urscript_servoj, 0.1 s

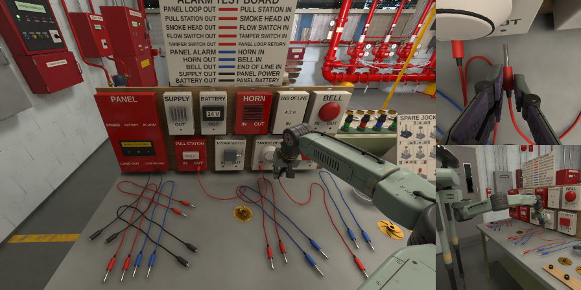R joints 56 105 -95 91 95 -65 26, 859 -89 73, 36 6 -93, 16 -99 0, 13. Torso joints 597. Base. Camera 243 21 569, 82 20 -53, 24 -97 0
servoj([0.9820, 1.8243, -1.6546, 1.5805, 1.6602, -1.1429, 0.4590])
rq_move(228)
set_torso([0.597])
set_base([0.000, 0.000, 0.0000])

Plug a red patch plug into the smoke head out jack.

servoj([0.9689, 1.8182, -1.6536, 1.5593, 1.6619, -1.1464, 0.4412])
rq_move(255)
set_base([0.000, 0.000, -0.0001])
